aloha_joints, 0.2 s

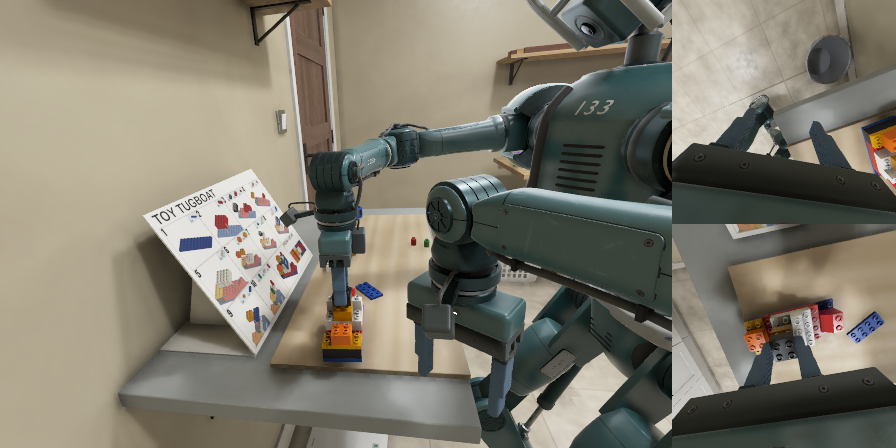R joints 86 0 -88 69 -95 90 71, 487 64 103, 1 1 -100, -3 -100 -1, 31. L joints 86 68 -91 130 -95 88 -70, 341 254 93, 0 1 -100, 74 -67 -1, 76. Torso joints 375. Base. Camera 437 571 401, 9 -94 -32, -99 -7 -7
[1.494, 1.183, -1.597, 2.273, -1.659, 1.528, -1.214, 0.69, 1.504, 0.004, -1.533, 1.208, -1.651, 1.573, 1.235, 0.28, 0.375, 0.000, 0.000, 0.000]

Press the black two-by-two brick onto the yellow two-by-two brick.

[1.495, 1.182, -1.597, 2.273, -1.660, 1.528, -1.214, 0.69, 1.495, 0.005, -1.539, 1.209, -1.657, 1.564, 1.226, 0.17, 0.375, 0.000, 0.000, 0.000]
